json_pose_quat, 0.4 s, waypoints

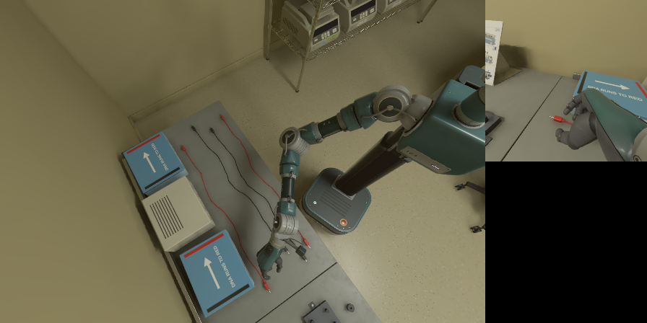R 671 -143 89, 29 48 -83, 93 -34 13, 18, tips 15 24 124, 16 70 125, 6 43 74, -10 40 66, -21 39 60. Base. Camera 669 -237 1077, -27 -27 -92, -62 79 -5
{"arm": {"position": [0.671, -0.143, 0.089], "rotation": [0.116, -0.773, -0.562, -0.271], "gripper": 0.018, "thumb": [0.015, 0.024, 0.124], "index": [0.016, 0.070, 0.125], "middle": [0.006, 0.043, 0.074], "ring": [-0.010, 0.040, 0.066], "little": [-0.021, 0.039, 0.060]}, "base": [0.000, 0.000, 0.000]}

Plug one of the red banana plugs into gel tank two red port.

{"arm": {"position": [0.700, -0.146, 0.059], "rotation": [0.115, -0.773, -0.562, -0.272], "gripper": 0.010, "thumb": [0.015, 0.024, 0.123], "index": [0.014, 0.069, 0.125], "middle": [0.006, 0.043, 0.075], "little": [-0.021, 0.039, 0.059]}, "base": [0.000, -0.001, -0.001]}
